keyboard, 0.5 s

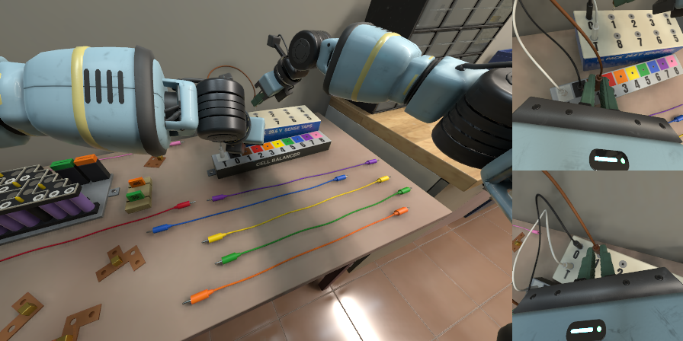R 5 233 545, -53 71 46, 66 -1 76, 10. L -30 267 389, 9 70 71, 99 0 -13, 11. Base. Camera 1170, 0 70 72, 100 0 0

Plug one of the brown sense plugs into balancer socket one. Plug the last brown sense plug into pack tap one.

R> f17 x10 L> f16 w1 x11
